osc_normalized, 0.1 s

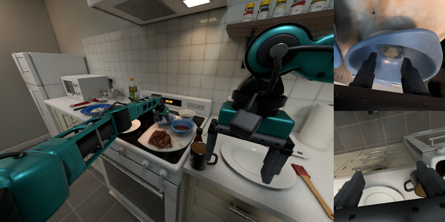R 347 13 1136, 0 0 -100, 0 100 0, 94. L 718 424 966, 52 6 -85, -15 99 -2, 45. Camera 120 47 1331, 79 47 -39, 51 -86 0

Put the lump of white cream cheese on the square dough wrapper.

[0.000, 0.000, 0.000, 0.000, 0.000, 0.000, -1.00, 0.000, -0.001, -0.028, 0.000, 0.000, 0.000, 0.04]
